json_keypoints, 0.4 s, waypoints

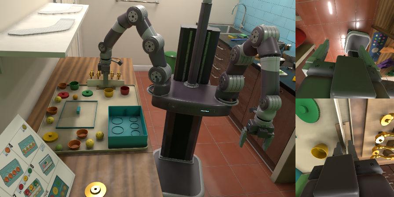R -42 -521 50, 0 -1 -100, -97 -26 0, 22. L 351 271 27, 0 0 -100, 0 -100 0, 94. Base. Camera 1191 -152 681, -86 -7 -50, -13 99 8
{"right": {"points": [-41.8, -519.8, 169.9, -21.6, -515.1, 49.9, -62.1, -526.1, 50.0]}, "left": {"points": [350.6, 271.1, 146.6, 350.5, 214.1, 26.6, 350.5, 328.1, 26.6]}, "base": [0.0, 0.0, 0.000]}

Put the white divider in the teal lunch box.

{"right": {"points": [-42.5, -519.6, 170.3, -26.4, -516.0, 50.3, -58.2, -524.7, 50.3]}, "left": {"points": [350.6, 271.4, 146.5, 350.5, 214.3, 26.6, 350.5, 328.3, 26.5]}, "base": [0.2, -0.2, 0.000]}
